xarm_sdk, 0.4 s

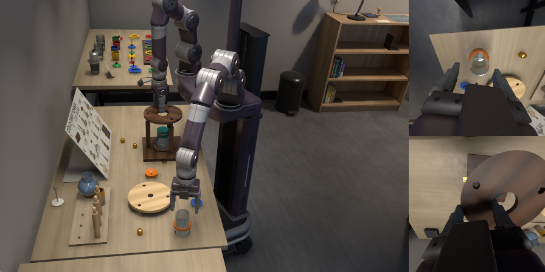R 241 -137 216, 0 0 -100, 10 100 0, 66. L 412 477 130, 0 0 -100, 82 -58 0, 78. Base. Camera 933 1426 1103, -45 -73 -52, -87 49 6
right.set_servo_cartesian([240.8, -137.2, 216.4, -180.0, 0.2, 174.4])
right.set_gripper_position(595)
left.set_servo_cartesian([412.3, 477.3, 130.3, -179.9, 0.3, 54.8])
left.set_gripper_position(703)
base.move(0.0, 0.0, 0.0)

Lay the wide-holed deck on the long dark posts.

right.set_servo_cartesian([241.1, -137.6, 202.2, -180.3, 0.2, 174.5])
right.set_gripper_position(499)
left.set_servo_cartesian([412.2, 477.2, 130.4, -179.9, 0.3, 54.8])
base.move(0.1, 0.1, 0.0)
